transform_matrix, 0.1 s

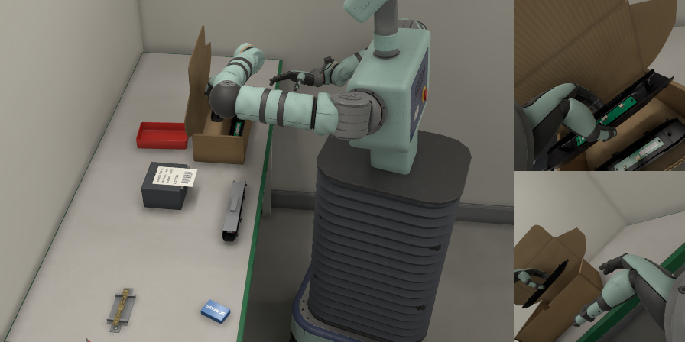R 412 -251 90, 29 96 0, 95 -29 -9, 81, tips 13 -10 103, 18 89 104, 3 90 105. L 539 -23 150, 5 -22 -97, -96 -28 2, 36, tips 13 -12 104, 18 -61 105, 3 -61 105. Base. Camera -206 1516 1270, 29 -71 -64, -93 -38 0
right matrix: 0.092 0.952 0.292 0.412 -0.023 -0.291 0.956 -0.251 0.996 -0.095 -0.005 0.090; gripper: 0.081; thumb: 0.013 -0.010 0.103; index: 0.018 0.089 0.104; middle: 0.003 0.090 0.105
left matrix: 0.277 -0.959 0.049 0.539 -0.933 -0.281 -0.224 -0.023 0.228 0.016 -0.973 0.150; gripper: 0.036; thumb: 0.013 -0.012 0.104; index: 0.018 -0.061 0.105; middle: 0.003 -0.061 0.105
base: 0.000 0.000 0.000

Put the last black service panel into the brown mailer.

right matrix: 0.092 0.952 0.292 0.412 -0.023 -0.292 0.956 -0.251 0.996 -0.095 -0.005 0.090
left matrix: 0.278 -0.959 0.049 0.539 -0.933 -0.282 -0.224 -0.023 0.228 0.017 -0.973 0.150; gripper: 0.022; thumb: 0.014 -0.029 0.102; index: 0.018 -0.050 0.103; middle: 0.004 -0.054 0.103
